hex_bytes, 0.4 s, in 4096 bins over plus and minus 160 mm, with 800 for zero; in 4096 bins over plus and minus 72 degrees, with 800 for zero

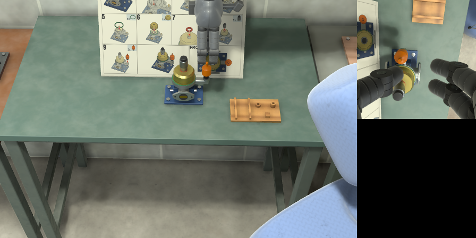R 65 868 1010, 0 100 -3, -3 -3 -100, 34, tips 0 -29 176, 15 28 178, -15 28 178. Base. Camera 1070, -1 75 66, 100 1 0

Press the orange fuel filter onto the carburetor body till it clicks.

80399A748832804800C5F800800800800800800800800800800800800
